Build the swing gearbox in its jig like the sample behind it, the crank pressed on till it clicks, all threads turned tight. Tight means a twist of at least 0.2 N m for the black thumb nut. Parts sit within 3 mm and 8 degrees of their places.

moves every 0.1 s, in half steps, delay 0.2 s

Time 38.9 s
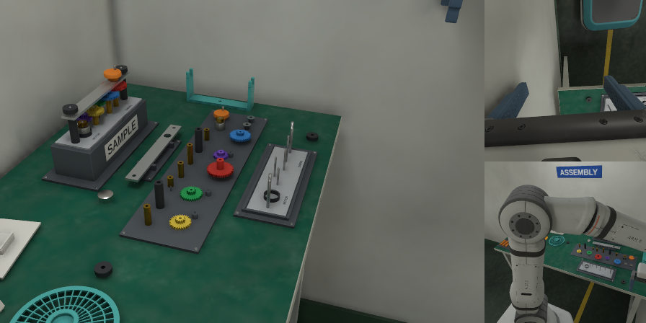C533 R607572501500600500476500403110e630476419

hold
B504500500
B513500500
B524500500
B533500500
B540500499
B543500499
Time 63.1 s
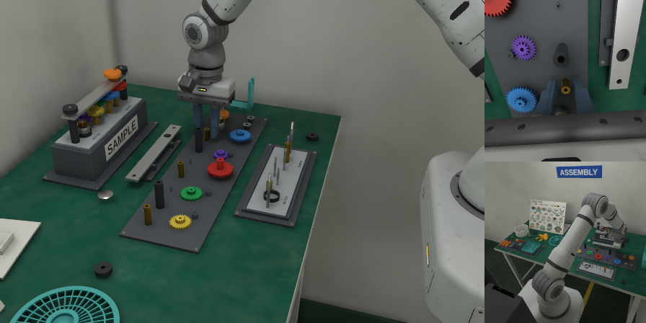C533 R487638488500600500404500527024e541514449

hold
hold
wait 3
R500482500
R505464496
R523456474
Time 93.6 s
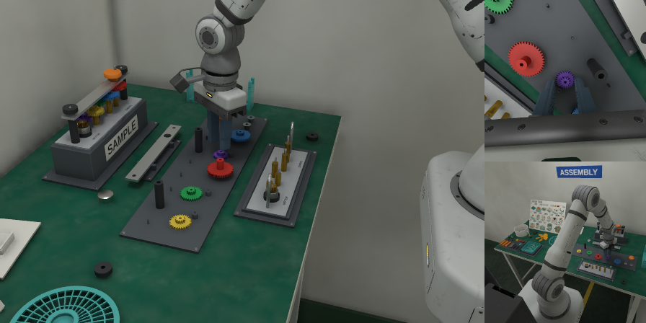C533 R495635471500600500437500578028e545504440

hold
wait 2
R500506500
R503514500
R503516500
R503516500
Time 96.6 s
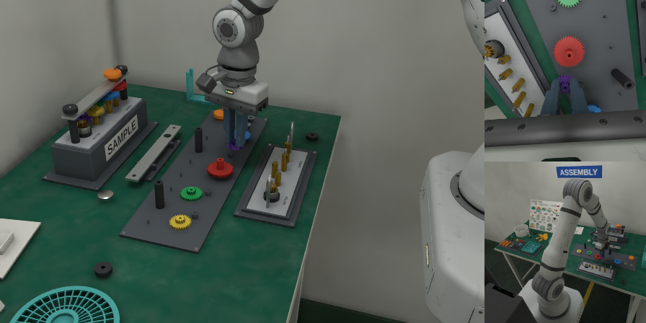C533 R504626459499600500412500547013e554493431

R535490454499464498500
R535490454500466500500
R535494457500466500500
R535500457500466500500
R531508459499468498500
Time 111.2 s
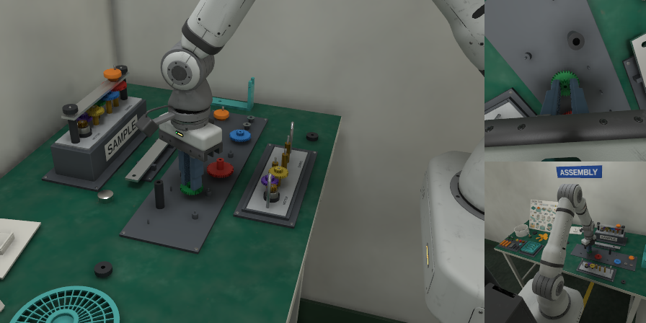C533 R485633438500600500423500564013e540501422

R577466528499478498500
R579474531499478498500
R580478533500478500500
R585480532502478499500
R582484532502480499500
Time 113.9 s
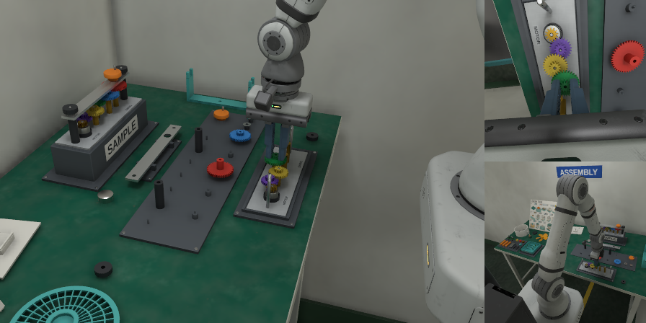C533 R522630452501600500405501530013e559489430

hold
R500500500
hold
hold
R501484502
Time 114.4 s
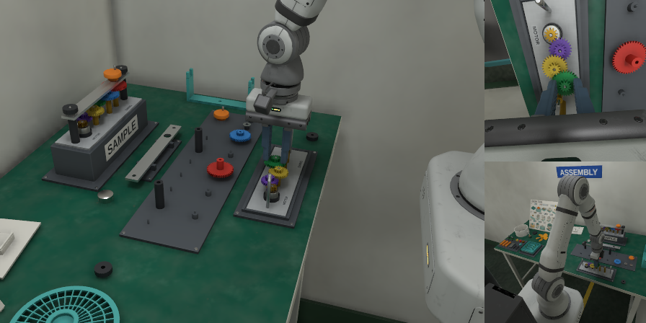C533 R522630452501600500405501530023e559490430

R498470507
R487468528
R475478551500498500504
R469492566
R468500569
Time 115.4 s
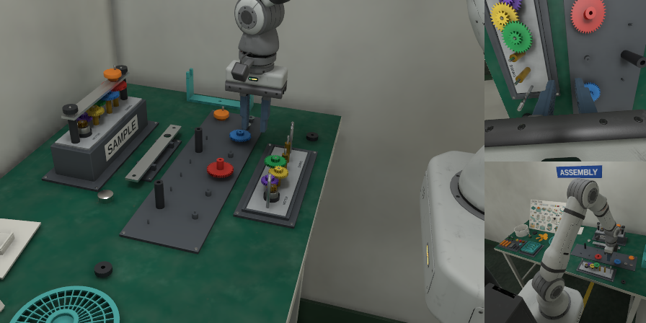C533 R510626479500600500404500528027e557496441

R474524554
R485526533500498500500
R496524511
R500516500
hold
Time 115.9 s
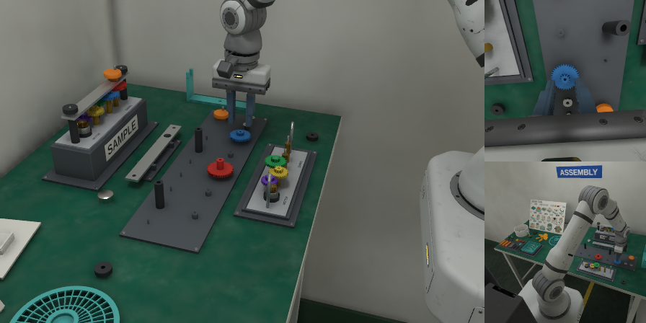C533 R505632488500600499404500527027e552504449

hold
hold
hold
R502512499
R502524499
R500522500
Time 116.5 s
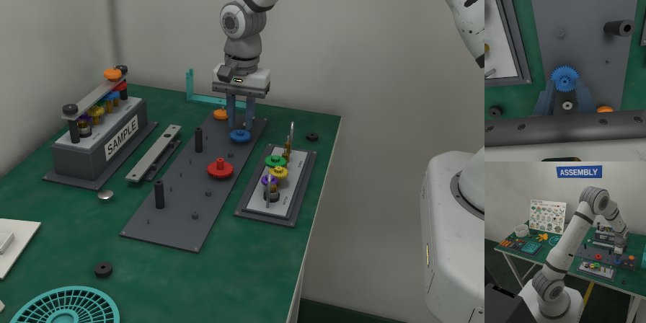C533 R505634488500600500404500527027e551505449

R500512500
hold
hold
R500500500500500500473
hold
hold
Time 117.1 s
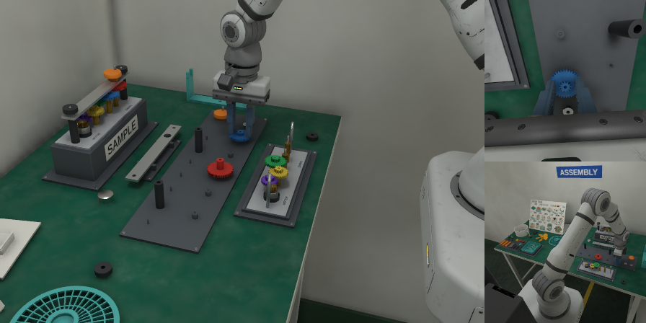C533 R505637488500600500404500527027e550506450

hold
hold
hold
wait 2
R500484500
R503466497
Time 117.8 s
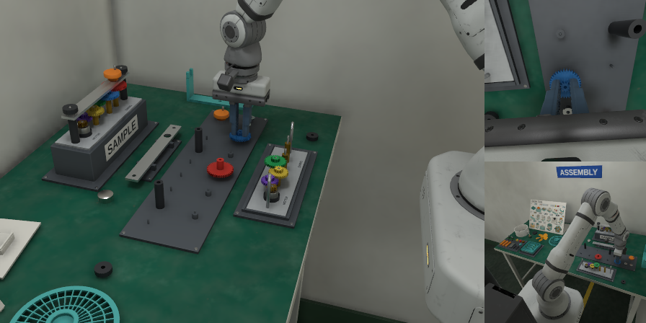C533 R505637488500600500404500527013e550506450

R515454480
R527450463
R535456451
R542468443
R544476439
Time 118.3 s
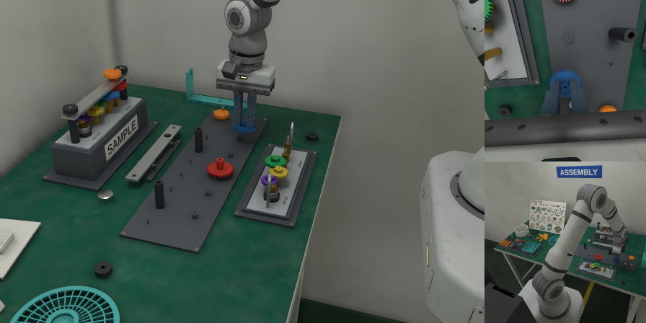C533 R509627483500600500404500527013e557497443

R543478439
R543480439
R544484439
R543490442
R538498449
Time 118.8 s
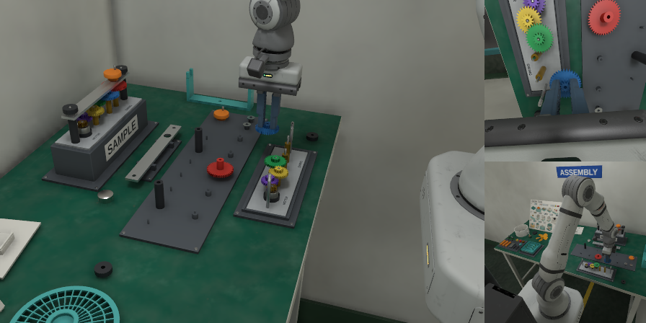C533 R522621465500600500404500527013e566487433

R522512470
R507522489
R500518500
R500508500
hold
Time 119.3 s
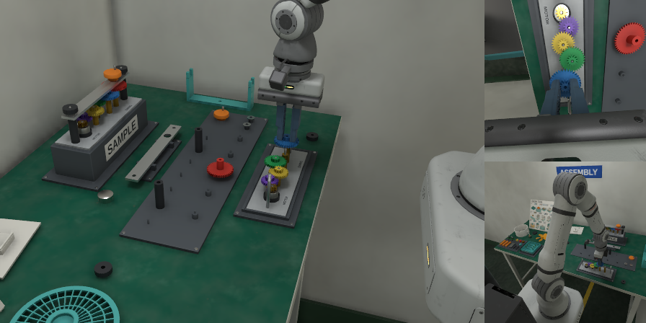C533 R527624458500600500404500527013e567486430

R500500500
R498500501500498500500
hold
hold
R500502500
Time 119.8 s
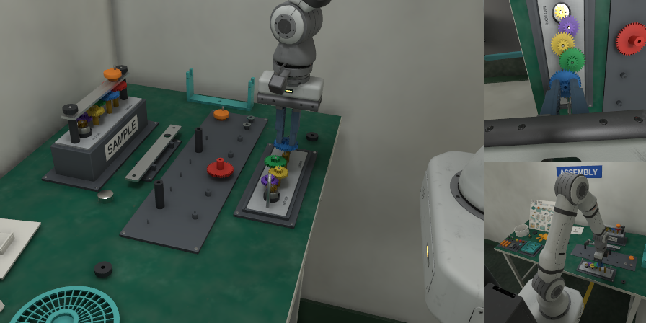C533 R527624458500600500404500527013e566486430

R502506499
R502510499
R500514500
R500510500
hold
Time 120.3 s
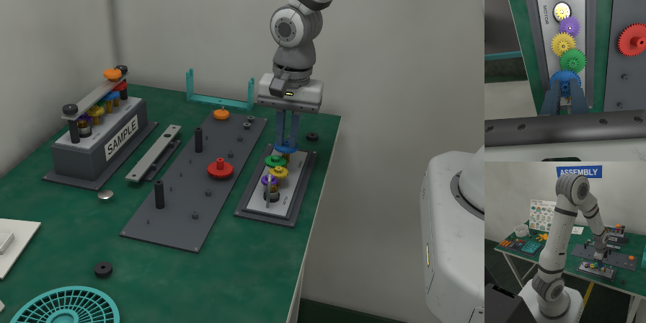C533 R527626458500600500404500526013e565487431

hold
R500506500
R500514500
R500512500
R500508500500500500510
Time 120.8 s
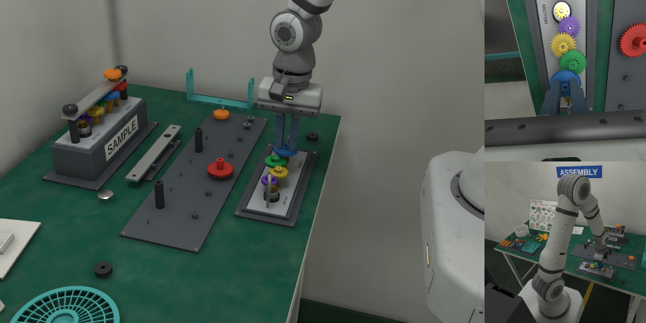C533 R527628458500600500404500526013e564488432

hold
hold
hold
hold
hold
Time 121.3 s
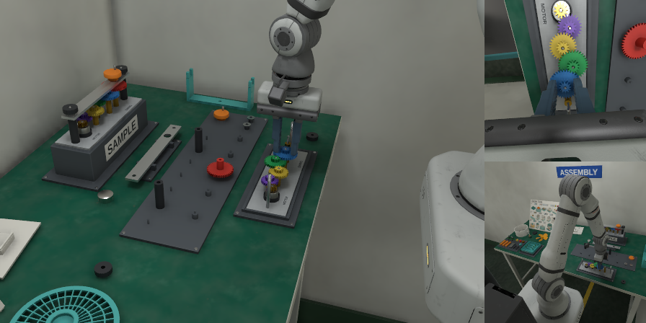C533 R527629458500600500404500526023e563489433

R500484500
R493472501
R469472497
R441482494500502500503
R427492492
R424498492
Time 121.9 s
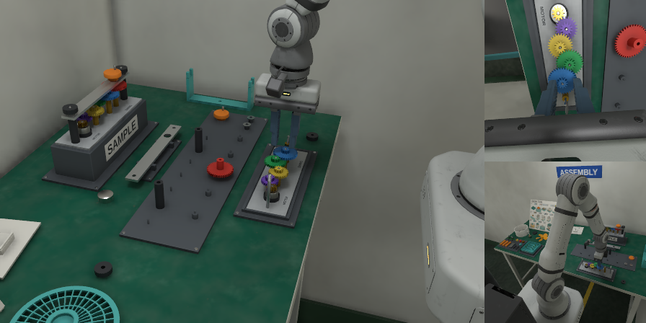C533 R523624457500600500404500527023e563487430

R424500492
R425504493
R430512492
R439518495
R463524496
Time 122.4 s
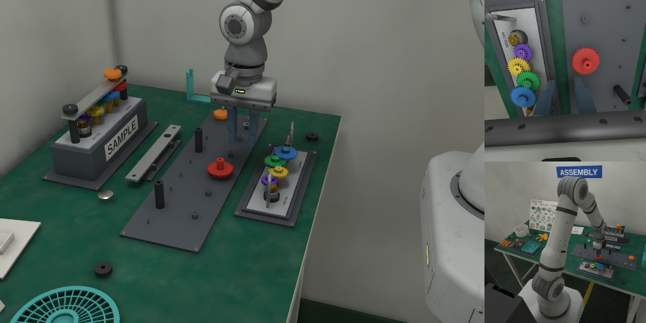C533 R500625455500600500404500527026e552494429

R489524499
R500516500
hold
R500502500
hold
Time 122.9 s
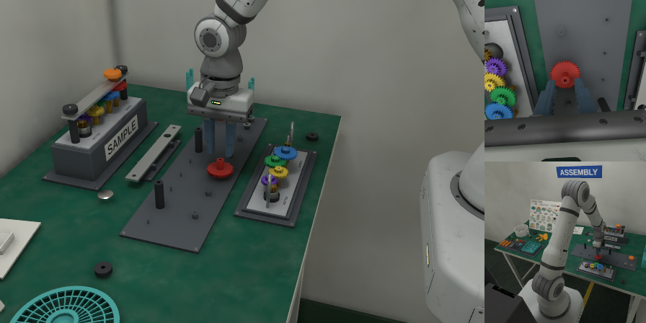C533 R496629454500600500404500527026e547498430

hold
hold
R500510500
R500520500
R500524500
R500524497
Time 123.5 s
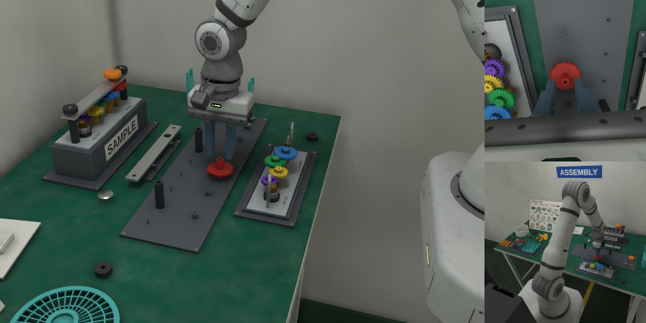C533 R496632454500600500404500527026e546499431

R502518499
R500510500
hold
hold
R500500500500500500474
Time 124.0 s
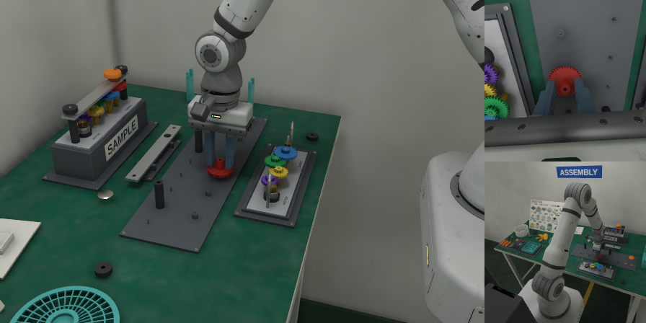C533 R496636454500600500404500527026e544501432

hold
hold
hold
hold
hold
hold
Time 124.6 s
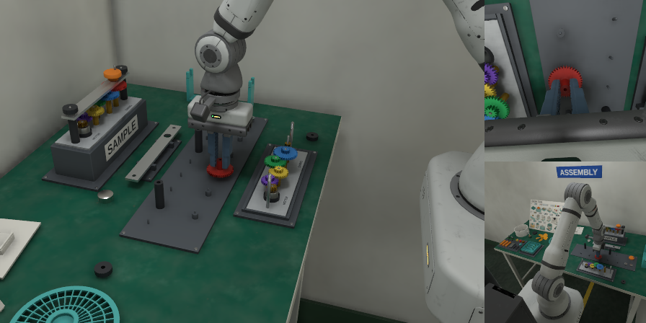C533 R496636454500600500404500527013e544501432

hold
R502484499
R507468502
R530456512
R556452519
R575454527
R585456529
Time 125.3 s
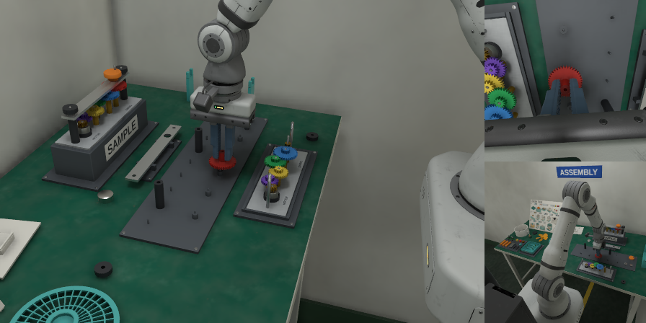C533 R502627457500600500404500527013e552495431

R589460531
R588462529
R577474525
R562488522
R536506512
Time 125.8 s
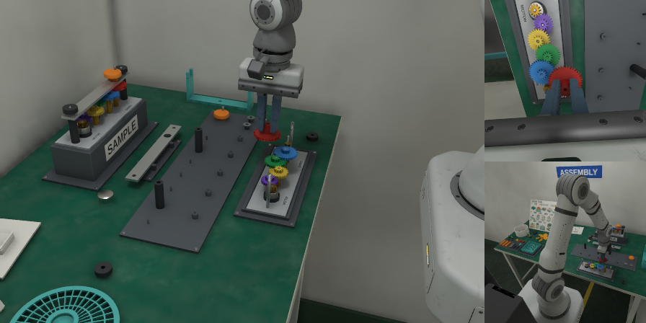C533 R524617464499600500404499527013e569485431

R511518504
R500518500
hold
hold
R500500500
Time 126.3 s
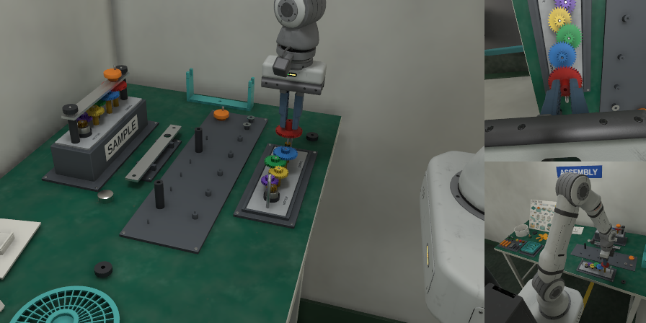C533 R529620466500600500404500527013e570485433

hold
R500500500
hold
R500502500
R500506500
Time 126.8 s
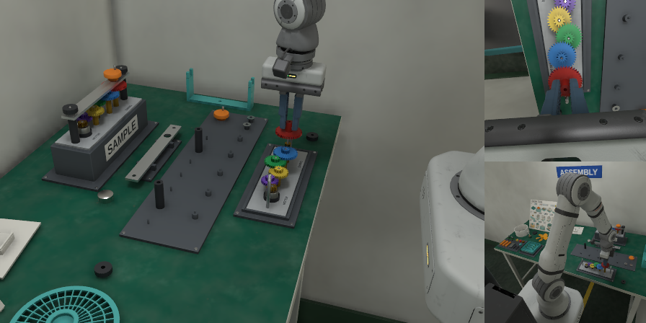C533 R529620466500600500404500527013e570485433

R500512500
R502514499
hold
R500502500
R500500500
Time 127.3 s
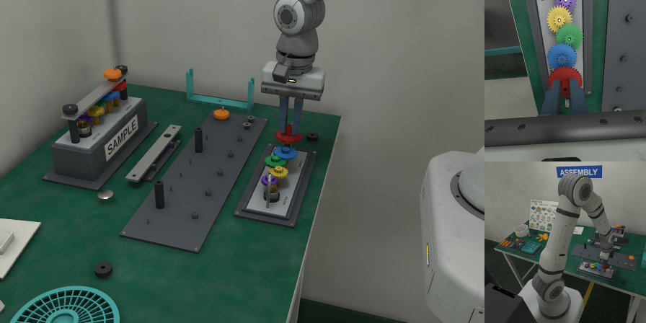C533 R529623466500600500404500527013e568486434

hold
R500502500
R500510500
R500516500
R500516500
R500510500500500500510
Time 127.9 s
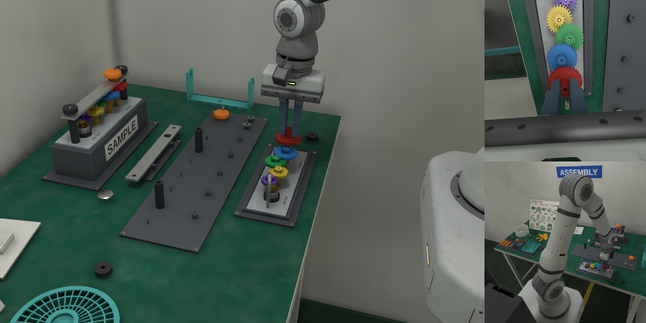C533 R529625466500600500404500527013e567488435

hold
hold
hold
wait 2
R500482500
R496464501
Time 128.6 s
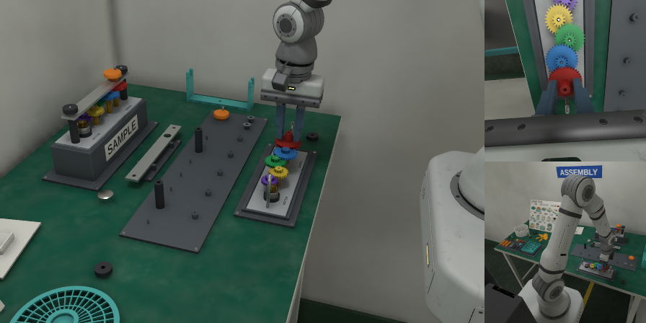C533 R529626466500600500404500527023e566488436

R472456507
R443460512500500500505
R420478518
R408494520
R404504524
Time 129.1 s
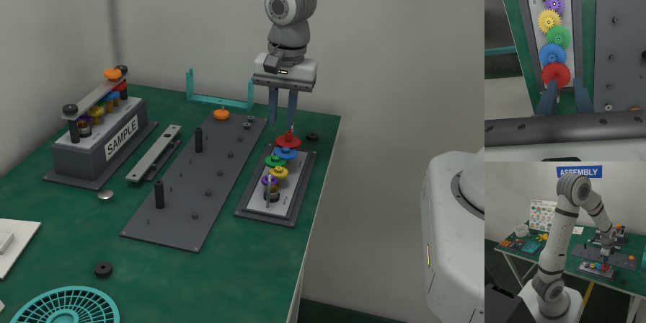C533 R521617468500600500404500527023e566487433

R402508522
R404510521
R407512521
R418518520
R437522515
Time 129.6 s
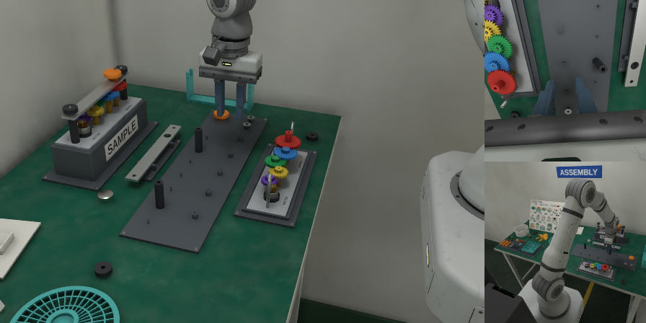C533 R495619474501600500404501527028e550498438

R465524508
R488524502
R500516500
R500508500
hold
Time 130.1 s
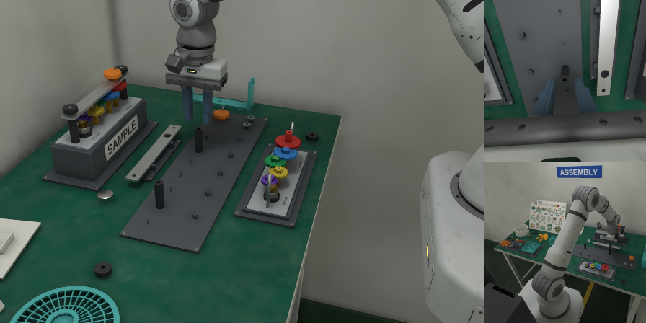C533 R484625476500600500404500527028e544506440

hold
hold
R503508500
R503518500
R502524499
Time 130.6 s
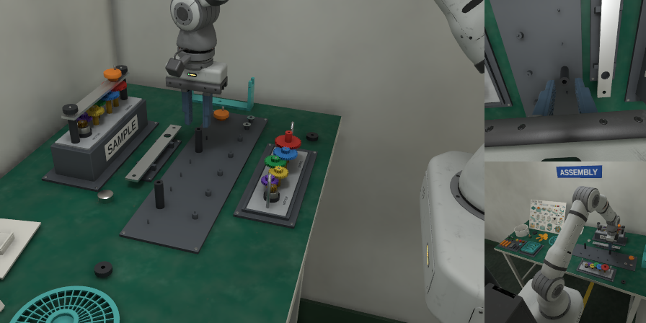C533 R484626476500600500404500527028e543506440

R502524499
R502516499
R500510500
hold
hold
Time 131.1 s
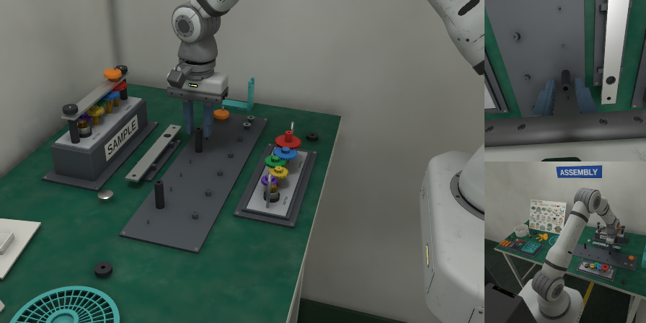C533 R484631476500600500404500527028e541508442

R500500500500500500472
hold
hold
hold
hold
hold
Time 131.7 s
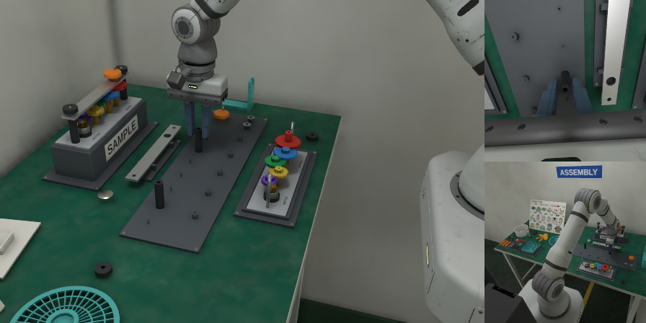C533 R484631476500600500404500527016e541509442

hold
hold
R500480500
R506462501
R532450498
R560448498
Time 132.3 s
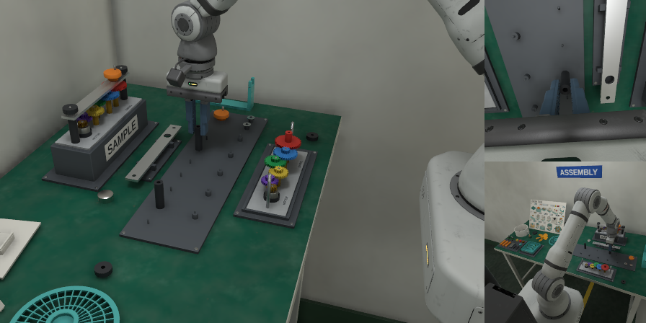C533 R484627476500600500404500527015e543506441

R583448498
R596454497
R601458498
R601458498
R603458497
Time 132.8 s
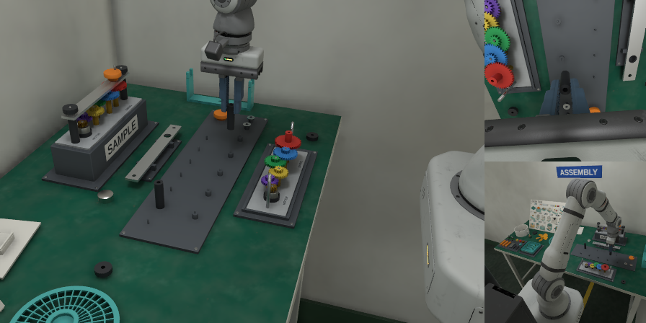C533 R506615475499600500404500527015e560492436

R600462496
R587474497
R567488497
R537506498
R513520500
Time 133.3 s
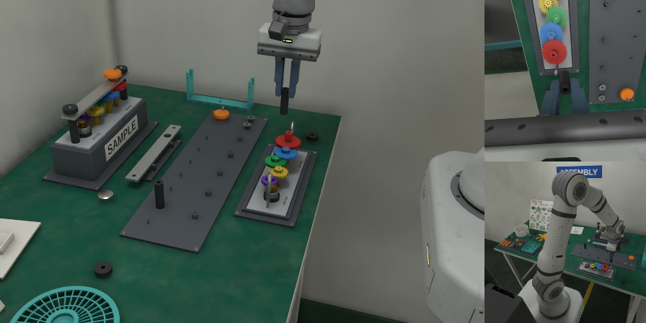C533 R530607475500600500404500527015e577482430

R501518502
R498508501
hold
R500500500
hold
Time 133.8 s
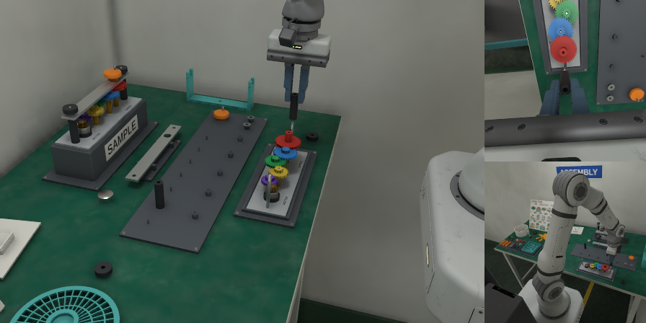C533 R531610475500600500404500527015e576483432

hold
R500502500
R500506500
R502512499
R502514499
R500510500
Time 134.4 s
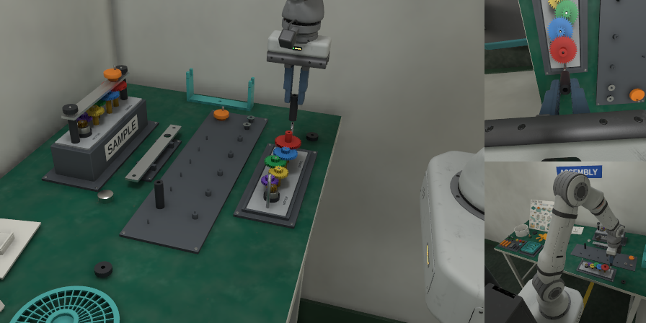C533 R531611475500600500404500527015e575483432

hold
hold
hold
R500510500
R500524500
R500538500
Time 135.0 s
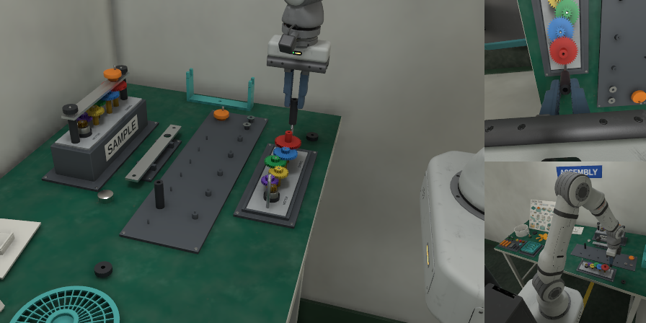C533 R531613475500600500404500527015e574484434

R500544500
R502548499
R502548499
R500540500
R499530498
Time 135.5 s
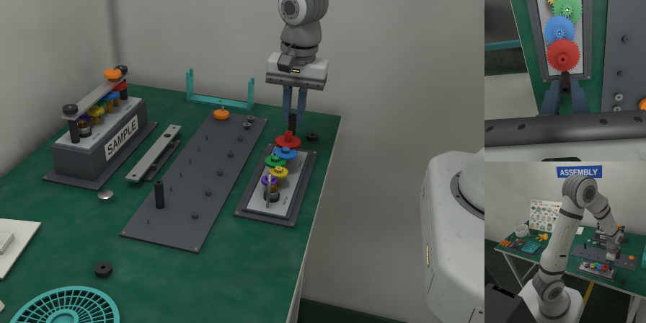C533 R532624475500600500404500527015e568489440

R500518500
R502510499500500500510
R502504499500500500509
hold
hold
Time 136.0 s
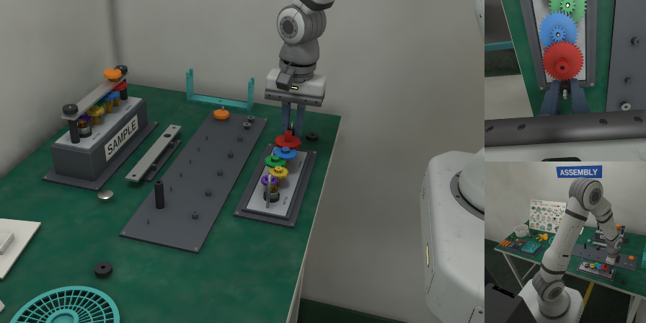C533 R531630475500600500404500527015e565492442

hold
hold
R500474500
R496448498
R483436485501500502500
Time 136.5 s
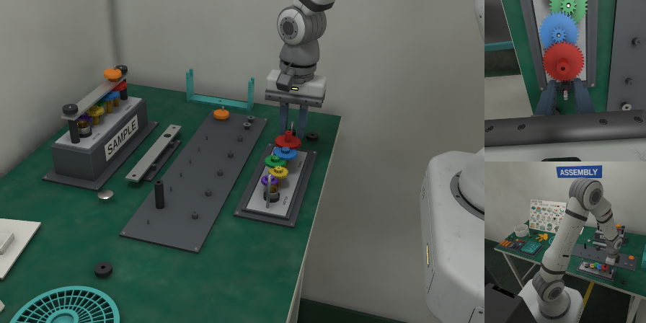C533 R531627475500600500404500527024e566490441

R465438472503500503504
R444460456504500505500
R429484444502500506500
R423500439502500506500
R421506440502500506500
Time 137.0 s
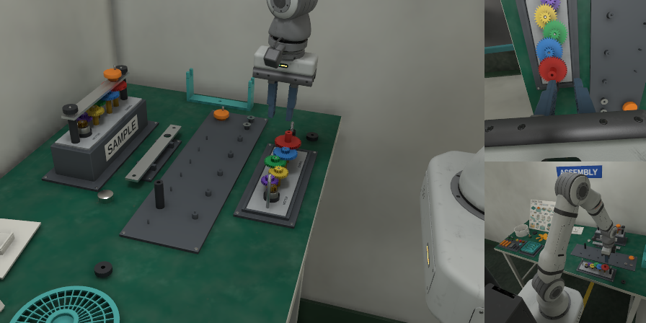C533 R518616464496600502404496527028e569485430

R423506439502500506500
R423506439503500507500
R424506438505500506500
R423504439502500506500
R423504439502500506500
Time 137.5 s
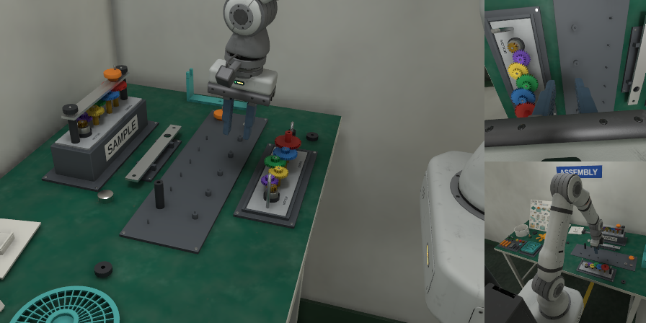C533 R499618449492600506404491527028e559488423

R423506439502500506500
R424506438502500506500
R425508442503500507500
R434514450503498507500
R446520461502498506500
